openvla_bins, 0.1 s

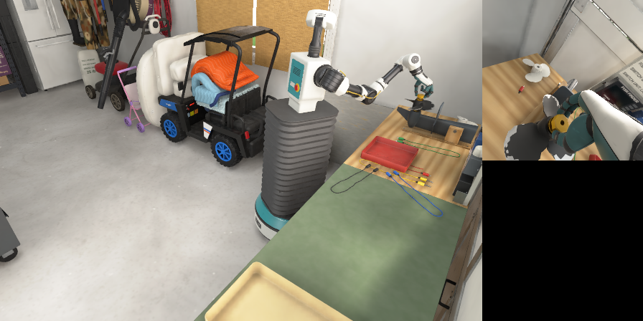R 1072 -392 1919, 0 83 56, 88 26 -39, 30, tips 16 25 124, 24 69 125, 6 70 125, -10 40 62, -21 39 55. Base. Camera 1784, 0 -83 -55

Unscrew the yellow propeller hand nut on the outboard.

128 128 128 128 91 104 39 128 128 128 128 128 128 128 128 128 128 128 127 128 128 127 128 128 128
